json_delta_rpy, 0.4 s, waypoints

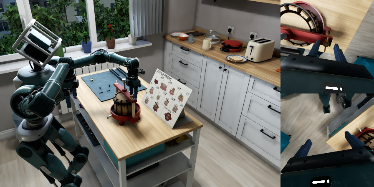R 248 -151 360, -1 0 -100, -1 100 0, 110. L 568 86 253, 0 0 -100, 51 -86 0, 46. Base. Camera 631 -1225 1000, -1 87 -49, 100 1 -1

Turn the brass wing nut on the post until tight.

{"right": {"position": {"x": 0.2, "y": -0.1, "z": 0.0}}, "left": {"position": {"x": 33.0, "y": -14.0, "z": -1.3}}, "base": {"forward": -0.1, "left": 0.2, "turn_left": 0.0}}
